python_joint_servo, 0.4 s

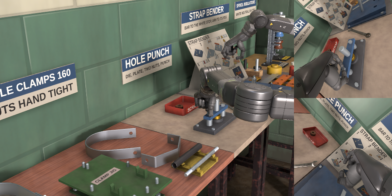R joints 142 69 -114 97 -90 72 -152, 530 -389 193, 0 0 -100, 100 0 0, 13, tips 17 27 106, 17 67 108, 6 44 74, -9 40 66, -21 39 59. L joints 107 28 -96 88 102 -52 -8, 553 8 58, 1 0 -100, -42 91 0, 4, tips 19 -33 106, 18 -59 108, 7 -45 63, -10 -42 56, -22 -42 51. Torso joints 193. Base. Camera 247 1334 606, 37 -87 -33, -92 -38 -4
right.servo_j([2.482, 1.196, -1.983, 1.694, -1.565, 1.262, -2.651])
right.gripper.move(0.013)
right.move_thumb(0.017, 0.027, 0.106)
right.move_index(0.017, 0.067, 0.108)
right.move_middle(0.006, 0.044, 0.074)
right.move_ring(-0.009, 0.040, 0.066)
right.move_little(-0.021, 0.039, 0.059)
left.servo_j([1.871, 0.489, -1.670, 1.531, 1.778, -0.902, -0.136])
left.gripper.move(0.004)
left.move_thumb(0.019, -0.033, 0.106)
left.move_index(0.018, -0.059, 0.108)
left.move_middle(0.007, -0.045, 0.063)
left.move_ring(-0.010, -0.042, 0.056)
left.move_little(-0.022, -0.042, 0.051)
torso.move(0.193)
base.move(0.000, 0.000, 0.000)

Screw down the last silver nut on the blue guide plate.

right.servo_j([2.486, 1.197, -1.981, 1.694, -1.564, 1.266, -2.652])
right.gripper.move(0.012)
right.move_middle(0.006, 0.044, 0.073)
right.move_ring(-0.009, 0.040, 0.065)
left.servo_j([2.021, 0.475, -1.847, 1.665, 1.521, -0.825, 0.508])
left.gripper.move(0.009)
left.move_thumb(0.018, -0.028, 0.107)
left.move_index(0.018, -0.064, 0.107)
left.move_middle(0.007, -0.044, 0.063)
left.move_ring(-0.010, -0.041, 0.057)
left.move_little(-0.021, -0.042, 0.051)
torso.move(0.191)
